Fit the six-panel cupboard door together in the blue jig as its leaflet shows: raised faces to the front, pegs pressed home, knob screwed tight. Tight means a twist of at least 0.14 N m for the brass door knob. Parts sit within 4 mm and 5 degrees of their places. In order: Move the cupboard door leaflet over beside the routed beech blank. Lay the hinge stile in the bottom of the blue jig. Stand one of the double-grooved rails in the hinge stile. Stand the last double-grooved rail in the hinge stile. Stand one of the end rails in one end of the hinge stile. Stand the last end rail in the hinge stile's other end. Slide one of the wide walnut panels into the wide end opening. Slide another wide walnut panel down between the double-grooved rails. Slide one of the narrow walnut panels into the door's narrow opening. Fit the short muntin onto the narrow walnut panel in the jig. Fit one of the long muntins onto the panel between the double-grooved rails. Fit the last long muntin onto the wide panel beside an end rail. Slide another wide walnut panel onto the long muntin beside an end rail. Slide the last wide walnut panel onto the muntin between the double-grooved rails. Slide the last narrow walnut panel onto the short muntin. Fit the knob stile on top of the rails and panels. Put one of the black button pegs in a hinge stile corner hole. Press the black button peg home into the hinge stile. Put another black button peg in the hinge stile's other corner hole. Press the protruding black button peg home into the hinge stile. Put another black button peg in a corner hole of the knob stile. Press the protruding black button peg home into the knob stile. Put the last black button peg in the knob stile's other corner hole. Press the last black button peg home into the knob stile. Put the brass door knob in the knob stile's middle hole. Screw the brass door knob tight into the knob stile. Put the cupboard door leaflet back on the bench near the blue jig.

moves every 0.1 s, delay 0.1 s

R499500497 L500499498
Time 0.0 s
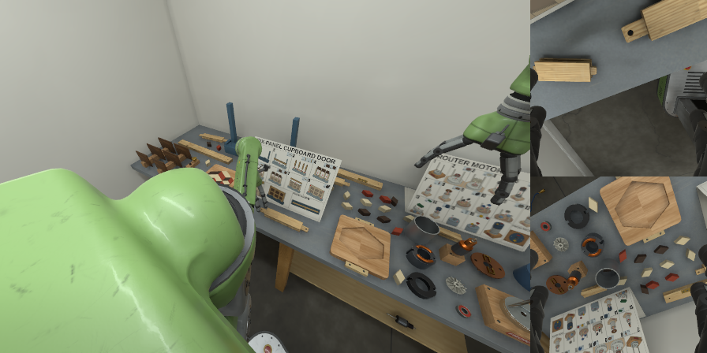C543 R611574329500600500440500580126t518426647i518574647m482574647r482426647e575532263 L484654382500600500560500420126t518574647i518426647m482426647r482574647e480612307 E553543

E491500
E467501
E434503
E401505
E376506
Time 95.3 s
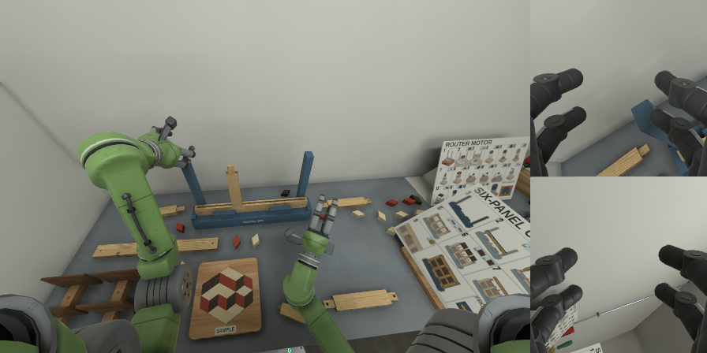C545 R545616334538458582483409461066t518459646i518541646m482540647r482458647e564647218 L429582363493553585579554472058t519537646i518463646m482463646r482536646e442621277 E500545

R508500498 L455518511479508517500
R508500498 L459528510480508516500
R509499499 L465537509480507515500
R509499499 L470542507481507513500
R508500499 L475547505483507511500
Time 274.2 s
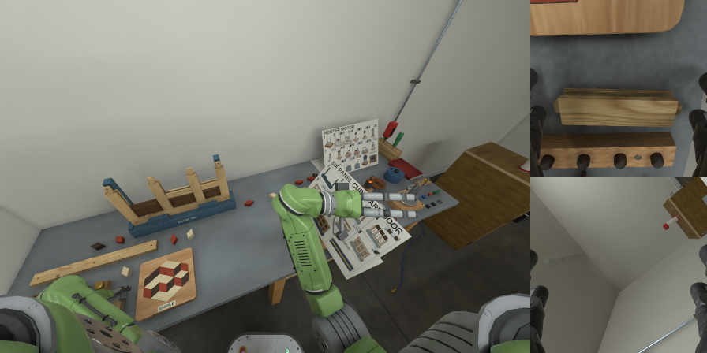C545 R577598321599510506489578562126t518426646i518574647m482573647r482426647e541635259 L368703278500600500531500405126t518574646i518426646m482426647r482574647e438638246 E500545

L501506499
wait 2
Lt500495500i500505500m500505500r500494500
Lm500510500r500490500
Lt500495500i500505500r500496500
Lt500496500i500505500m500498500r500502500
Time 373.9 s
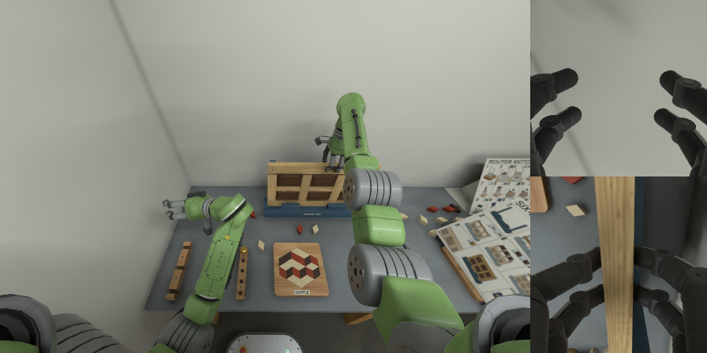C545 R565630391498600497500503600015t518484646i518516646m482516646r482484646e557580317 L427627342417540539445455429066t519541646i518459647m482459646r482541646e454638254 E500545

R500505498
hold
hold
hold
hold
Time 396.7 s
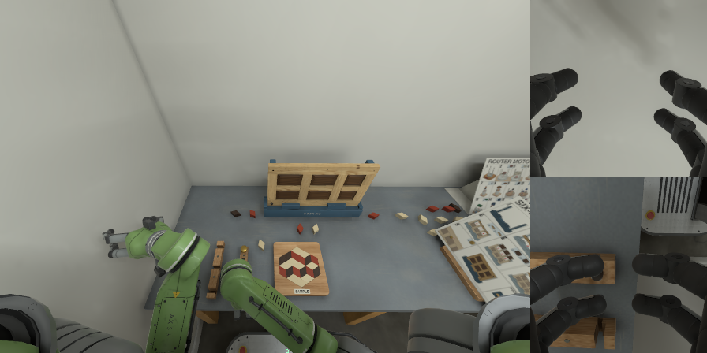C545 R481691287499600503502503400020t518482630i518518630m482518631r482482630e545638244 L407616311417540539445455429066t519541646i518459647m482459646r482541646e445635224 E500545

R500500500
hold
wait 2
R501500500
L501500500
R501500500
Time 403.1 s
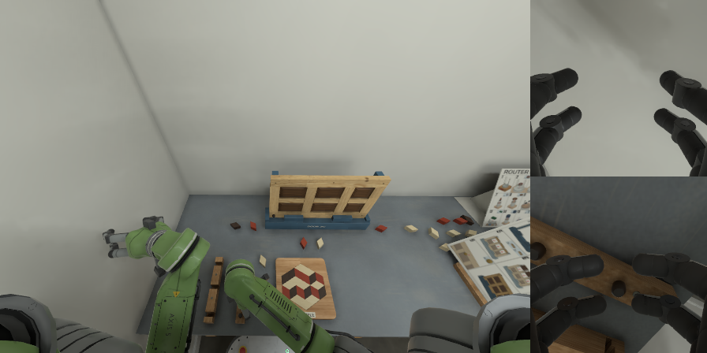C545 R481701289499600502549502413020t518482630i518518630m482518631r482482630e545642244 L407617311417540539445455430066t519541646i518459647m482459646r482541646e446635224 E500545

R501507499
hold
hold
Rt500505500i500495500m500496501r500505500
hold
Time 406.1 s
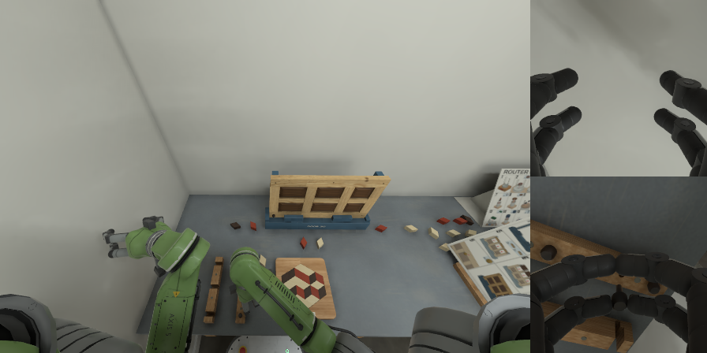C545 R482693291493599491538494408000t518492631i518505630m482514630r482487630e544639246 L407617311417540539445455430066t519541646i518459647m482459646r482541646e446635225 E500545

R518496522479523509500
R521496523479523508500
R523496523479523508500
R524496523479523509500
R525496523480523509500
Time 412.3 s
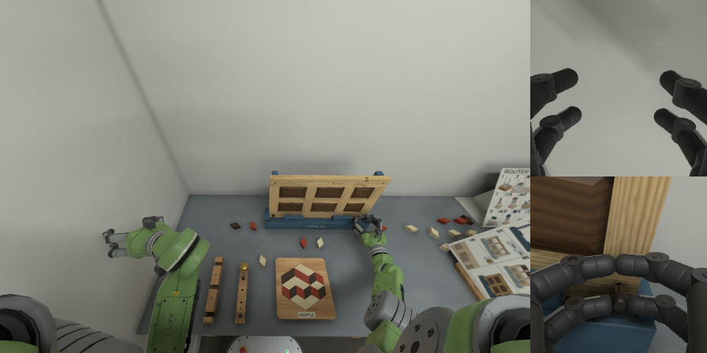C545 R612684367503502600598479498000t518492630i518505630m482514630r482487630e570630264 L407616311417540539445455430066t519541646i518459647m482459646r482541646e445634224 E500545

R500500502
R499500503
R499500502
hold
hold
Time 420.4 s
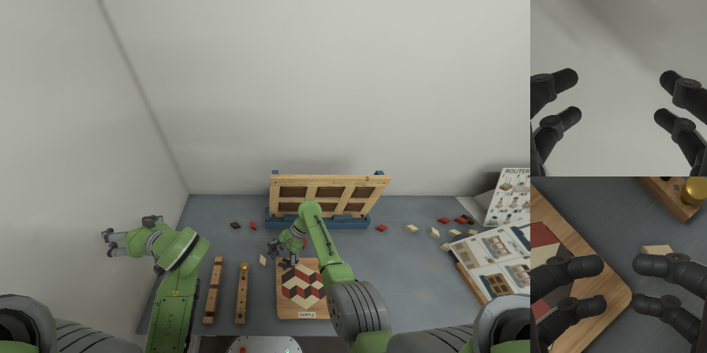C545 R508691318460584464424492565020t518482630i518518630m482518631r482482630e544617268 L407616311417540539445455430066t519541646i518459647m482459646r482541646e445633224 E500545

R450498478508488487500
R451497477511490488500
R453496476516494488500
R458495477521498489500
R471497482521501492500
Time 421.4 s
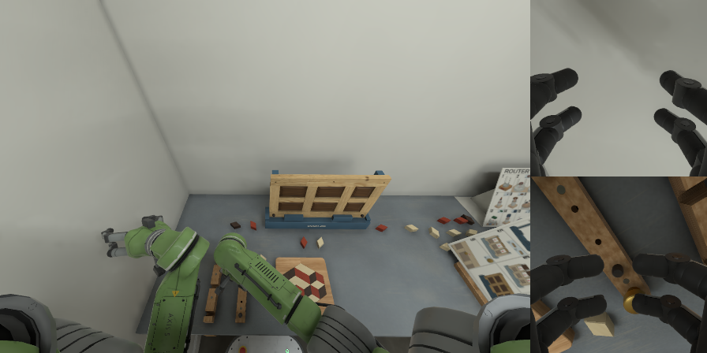C545 R474690303499600501414499551020t518482630i518518630m482518631r482482630e534617254 L407615311417540539445455430066t519541646i518459647m482459646r482541646e445633224 E500545

R500502500 Le499493495
R501511499
R502521499
R503527499
R501524500
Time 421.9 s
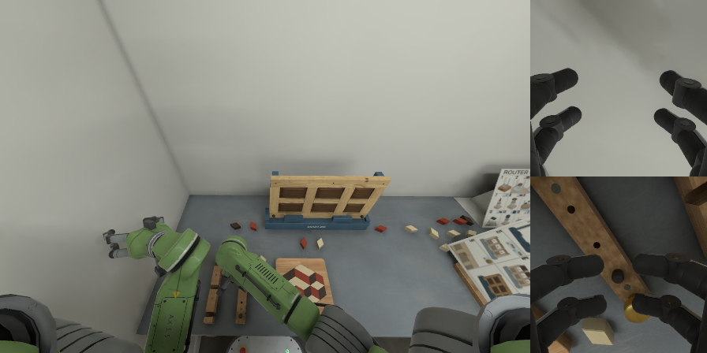C545 R475696303499600500414499551020t518482630i518518630m482518631r482482630e533619255 L407617311417540539445455430066t519541646i518459647m482459646r482541646e445633223 E500545

R501520500
R500514500
R501507499
hold
Rr500500501
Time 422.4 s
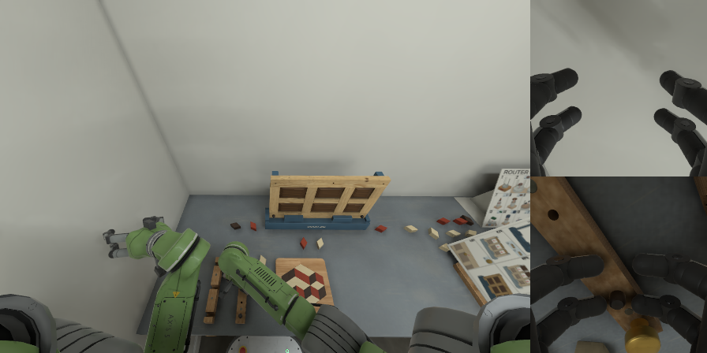C545 R475705303499600500414499551020t518482630i518518630m482518630r482482630e532622255 L407617311417540539445455430066t519541646i518459647m482459646r482541646e445633223 E500545

R501502499t500499501
Rr500499501
R501502498
R501502497
Rr500499502
hold
Rt500498502
Rr500498502
Rt500502501i500498500m500498500r500502501
Rt500504500i500495500m500495500r500505500
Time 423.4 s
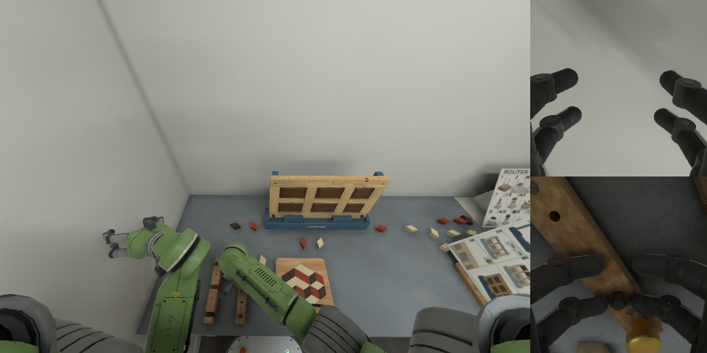C545 R474705303499600500414499551020t518482630i518518630m482518631r482483630e532622255 L407617311417540539445455430066t519541646i518459647m482459646r482541646e445633223 E500545

Rt500504500
Rt500504500i500495500m500495500r500505500
Ri500495500m500498500r500501500
Rt500503500i500495500m500501500r500499500
Rt500503500i500495500m500501500
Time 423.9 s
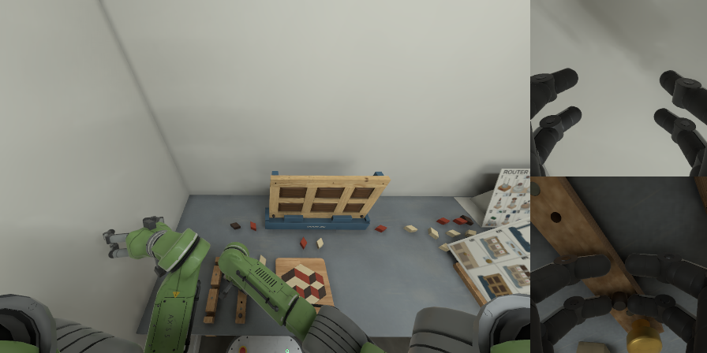C545 R474705303499600500414499551008t518488630i518512630m482514630r482487630e532622255 L407617311417540539445455430066t519541646i518459647m482459646r482541646e445633223 E500545

Rt500503500i500495500
Rt500503501i500495500r500499501
Rt500503501
Rt500503501
Rt500503501
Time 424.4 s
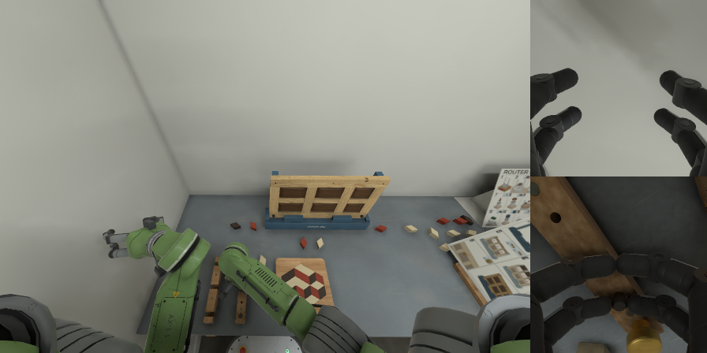C545 R474705303499600500414499551000t518492630i518506631m482515630r482486630e532622255 L407617311417540539445455430066t519541646i518459647m482459646r482541646e445633223 E500545

Rt500503501
Rt500500499i500497498m500498499r500502499
Rt500502498i500493496m500494498r500506498
Rt500504496i500489493m500490495r500509495
Ri500489493r500509496
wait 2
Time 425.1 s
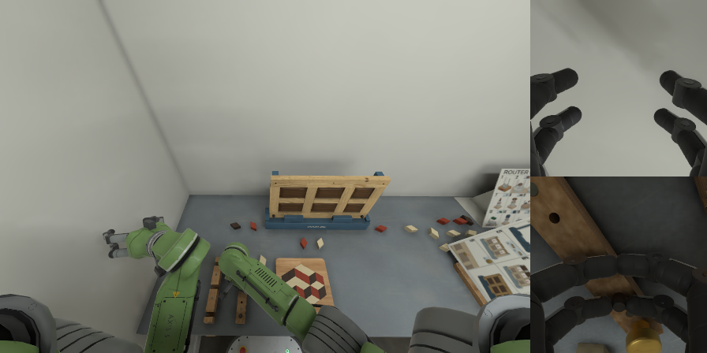C545 R475705303499600500414499551000t518494629i518505630m482513629r482487629e533622255 L407617311417540539445455430066t519541646i518459647m482459646r482541646e445633223 E500545

R502496499
R502492499
R501489499
R501487499
R500482499
R501477501502500499500e503496497
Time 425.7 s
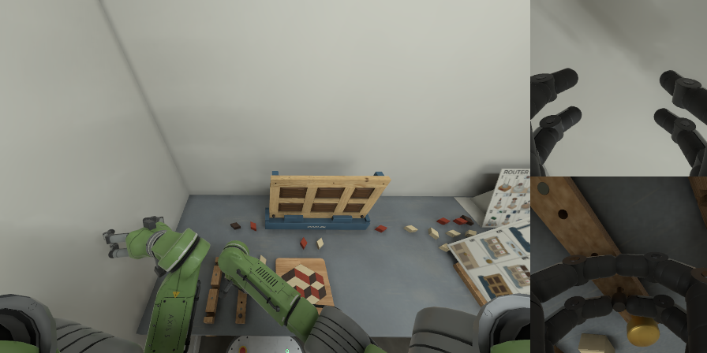C545 R475701303499600500414499551000t518493629i518504630m482513629r482487629e533621254 L407617311417540539445455430066t519541646i518459647m482459646r482541646e445633223 E500545

R505473507512501498500
R509470514522502498500
R514468522527502497500t500501500i500496498m500497499r500503499
R518467529528502497500t500499500i500499499m500499500r500501500
R520467533527501497500
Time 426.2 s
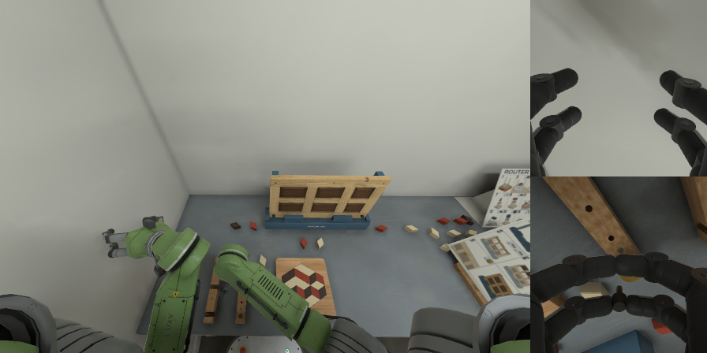C545 R478686309502596526415488551000t518493629i518504630m482513629r482487629e540619248 L407616311417540539445455430066t519541646i518459647m482459646r482541646e445633223 E500545

R520468535525500496500
R520468536524500496500
R520468536524499496500
R521469535524499496500
R521468535524498495500
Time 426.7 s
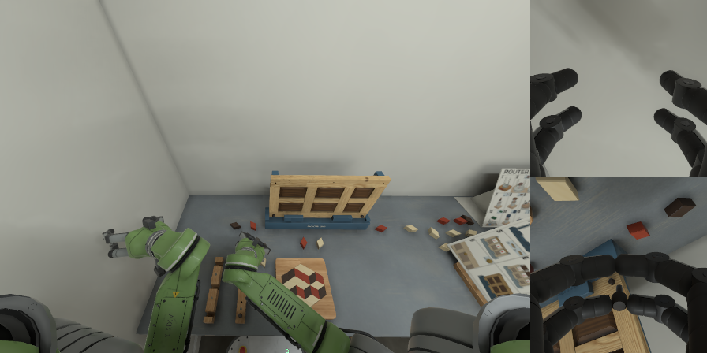C545 R489668329506575565414471541000t518491629i518505630m482514630r482487630e547620243 L407616311417540539445455430066t519541646i518459647m482459646r482541646e445633223 E500545

R521468535524497494500t500501500
R521467535524497494500
R521468535524496494500
R521469535524495493500i500498499
R520470535525495492500
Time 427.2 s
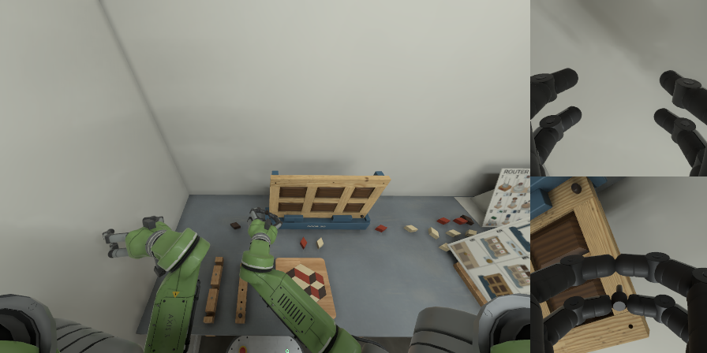C545 R499650349507542591409466523000t518491630i518505630m482514630r482487630e551624240 L407616311417540539445455430066t519541646i518459647m482459646r482541646e445633223 E500545

R518472533526494492500t500502500i500497499
R513481525522494492500
R507491516517495493500
R503496508510497496500i500497498
Rt500501499
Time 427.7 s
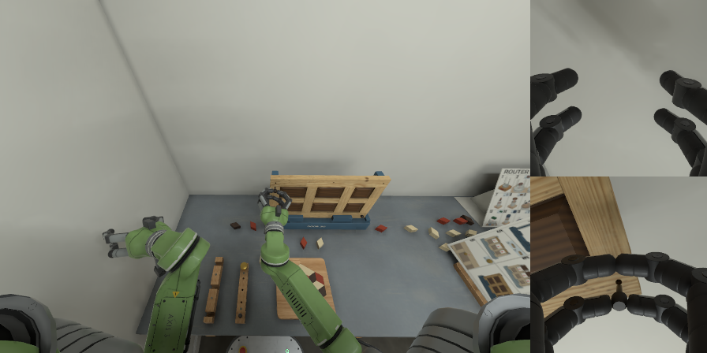C545 R507637364501503600404473502000t518492630i518505631m482514630r482487630e550631239 L407616311417540539445455430066t519541646i518459647m482459646r482541646e445633223 E500545

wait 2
Ri500498498
hold
R501500500
R501501500
hold
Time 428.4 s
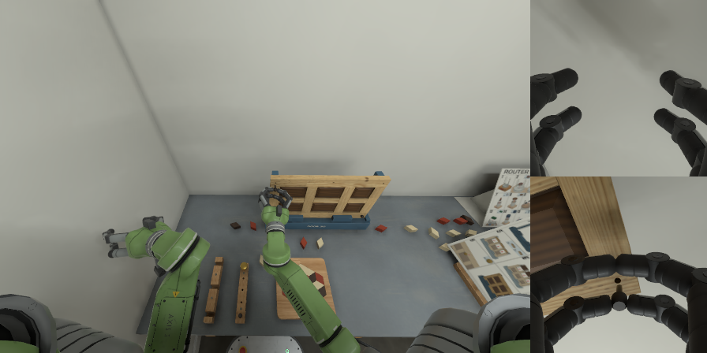C545 R507637365500500600403474500000t518492630i518505630m482514630r482487630e550632239 L407616311417540539445455430066t519541646i518459647m482459646r482541646e445633223 E500545

hold
hold
R501499501
R501499504
R500499505
R500499504499501500500i500497499
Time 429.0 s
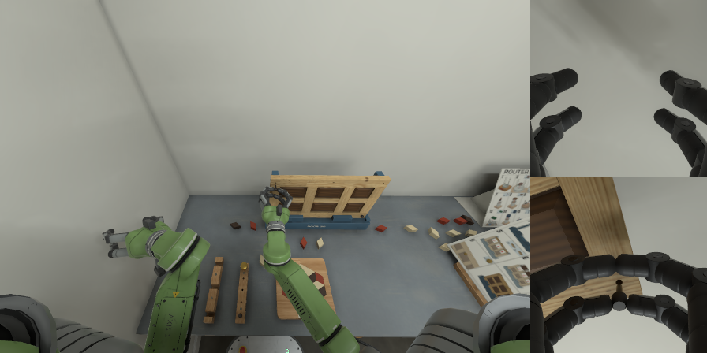C545 R507637366500500600403474500000t518492630i518505630m482514630r482487630e550633239 L407616311417540539445455430066t519541646i518459647m482459646r482541646e445633223 E500545

R501499502
hold
hold
hold
R500499500
R500499502
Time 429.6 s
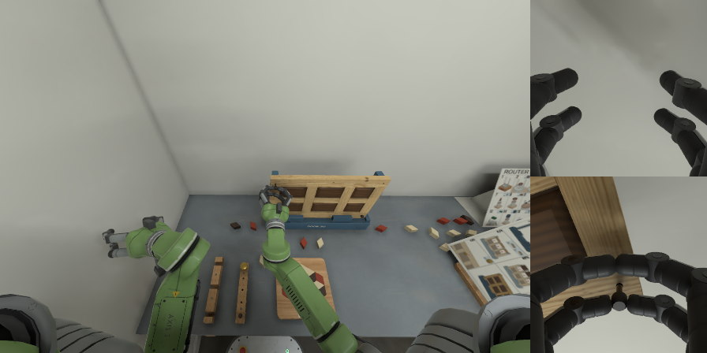C545 R507637367501501600403474501000t518492630i518505631m482514630r482487630e549632240 L407616311417540539445455430066t519541646i518459647m482459646r482541646e445633223 E500545

R500499503i500498498
hold
R501500500
hold
hold
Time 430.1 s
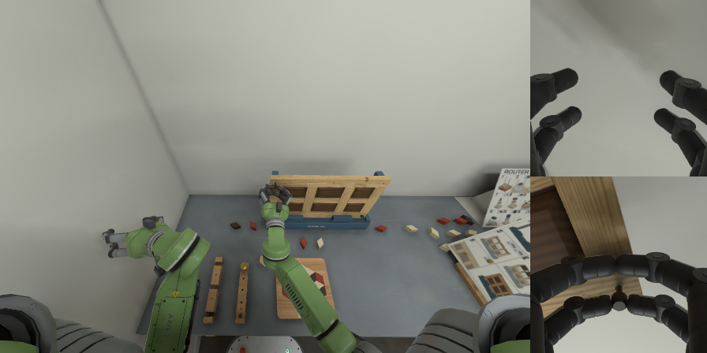C545 R507637368501501600403474501000t518492630i518505630m482514630r482487630e549632241 L407616311417540539445455430066t519541646i518459647m482459646r482541646e445633223 E500545

hold
R500499501
R500499503
hold
hold
Ri500497499
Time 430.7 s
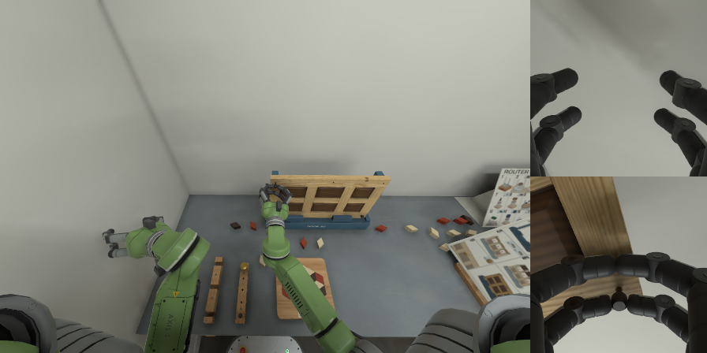C545 R507637369501501600403474501000t518492630i518505630m482514630r482487630e548632242 L407616311417540539445455430066t519541646i518459647m482459646r482541646e445633223 E500545

hold
hold
hold
Rt500499500i500500499m500499499r500501499
Rt500495501i500507500m500502500r500498500
Rt500491501i500512500m500504500r500496500
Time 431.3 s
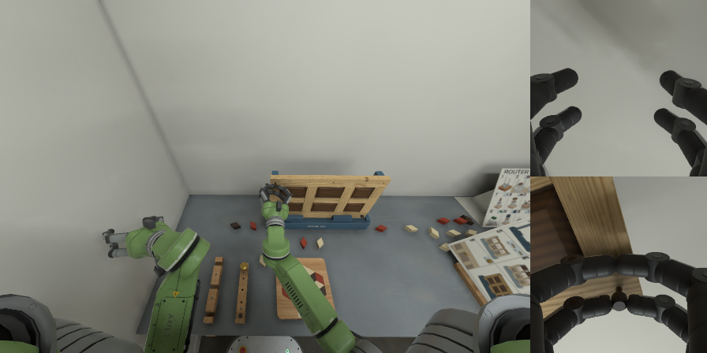C545 R507637369501501600403474501000t518491630i518505630m482514630r482487630e548632242 L407616311417540539445455430066t519541646i518459647m482459646r482541646e445633223 E500545

Rt500492501i500512501m500504501r500496501
Rt500495500
Ri500504500
hold
hold
R501500493
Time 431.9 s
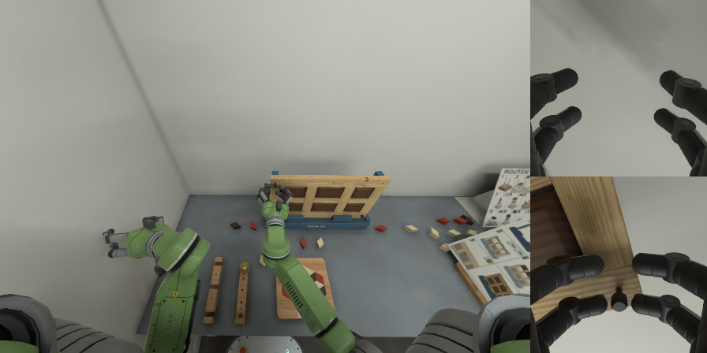C545 R507637369501501600403474501019t518482631i518518631m482518631r482483631e548632242 L407616311417540539445455430066t519541646i518459647m482459646r482541646e445633223 E500545

R501500486
R500500488
R500499494
hold
hold
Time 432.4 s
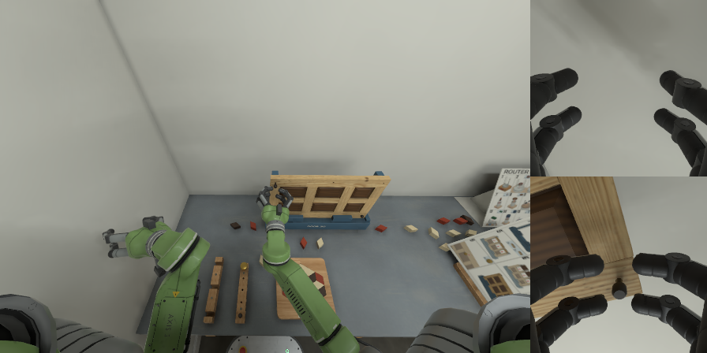C545 R507637365501501600403474501020t518482631i518518631m482518631r482482631e550632239 L407616311417540539445455430066t519541646i518459647m482459646r482541646e445633223 E500545

Rt500503500i500498500m500498500r500502500
Rt500506500i500495500m500495500r500505500
Rm500495500
Rt500504500i500495500m500495500r500505500
Rt500503500i500495500m500495500r500505500
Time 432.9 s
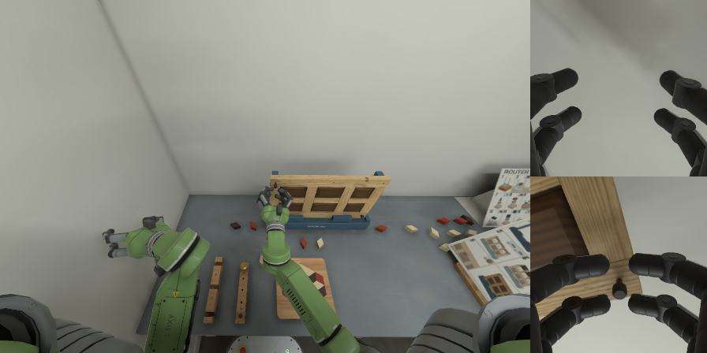C545 R507637365501501600403474501011t518487631i518515631m482514631r482486631e550632239 L407616311417540539445455430066t519541646i518459647m482459646r482541646e445633223 E500545

Ri500495500m500495500r500505500
Rt500503500i500495500m500495500r500505500
Rt500504500i500495500m500495500r500505500
Rt500504500i500495500m500495500r500505500
R500500503t500504500
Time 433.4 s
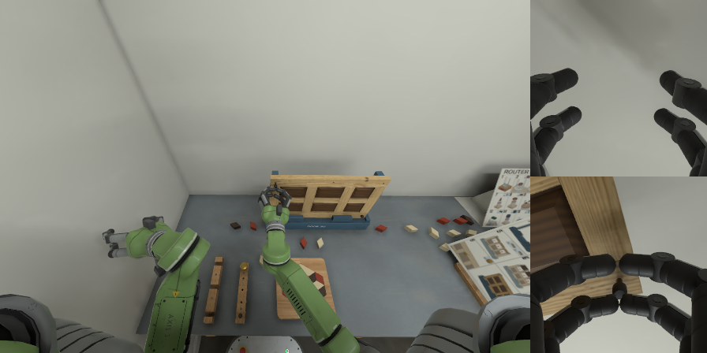C545 R507637365501501600403474501000t518491631i518508631m482508631r482493631e550632239 L407616311417540539445455430066t519541646i518459647m482459646r482541646e445633223 E500545

R500500507t500502498i500495497m500494497r500506497
R500499509t500502498i500496497m500495497r500505497
R501499510t500502498i500495497m500495497r500505497
R501500510i500496498
R501500509
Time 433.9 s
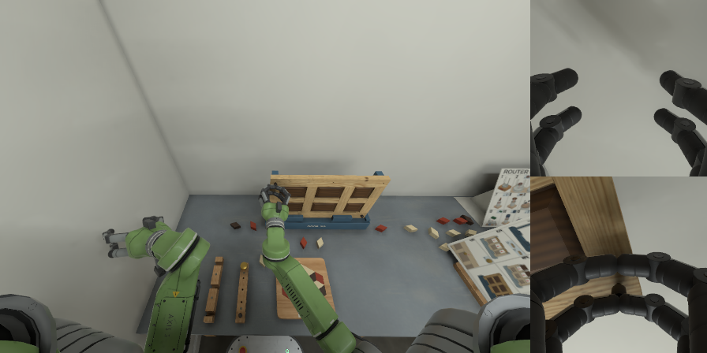C545 R507637369501501600403474501000t518493630i518506630m482506631r482494631e548633242 L407616311417540539445455430066t519541646i518459647m482459646r482541646e445633224 E500545

R501500510500500501500m500496499
R501500512r500504499
Rt500502499
R501500508r500503500
Rm500497500
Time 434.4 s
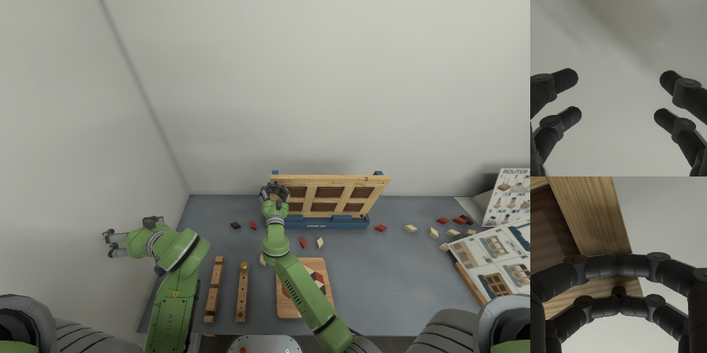C545 R507637372501500600403474501000t518493630i518506630m482506629r482494629e547633245 L407616311417540539445455429066t519541646i518459647m482459646r482541646e445633224 E500545

Ri500497499
Rt500501499
R501500500t500499499i500500498m500500501r500499500 L504495502504496500500
R500500491t500493500i500507499m500507501r500492501 L507489501510492500500
R499503483494499498500t500489502i500512500m500512501r500487501 L510483503516488500500
R498506476488497495500t500490501i500512501m500512501r500488501 L511480503520485500500
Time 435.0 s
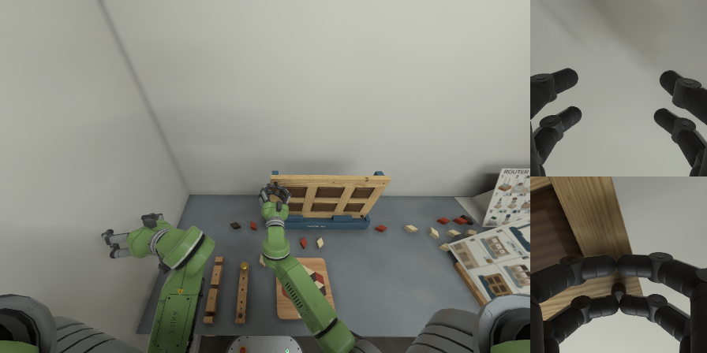C545 R507637368501501600403474501003t518489630i518509630m482509630r482490630e548633242 L409613310414537536451462421066t519541646i518459647m482459646r482541646e445633225 E500545

R494511466483496492500t500494500 L513476506522483499500
R490517457481495490500t500498499m500503500r500497500e517482482 L514475510523483498500
R488522454480493490500i500501500e518491484 L515473518523484497500
R487525455481492490500e517500487 L516473526523484495500e513499532
R487527456482492490500r500501500e516505491 L517474533522487492500
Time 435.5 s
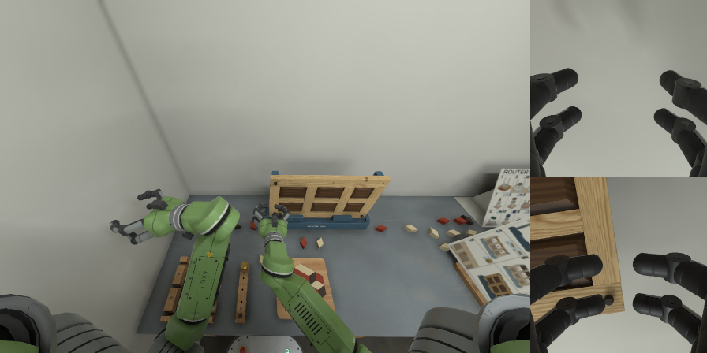C545 R502646348494533594401490498021t518481631i518518631m482519631r482481631e556625233 L416600317406528522478501403066t519541646i518459647m482459646r482541646e451634247 E500545

R486527456482491490500t500501500m500499500 L518475538520489489500
R486527456482490490500 L518481540518494486500
R486525455483490490500 L518488541516499484500
R486525453483489490500e506494501 L516501536513505481500e509489534
R486525453483488490500 L513513528510511478500e500496517
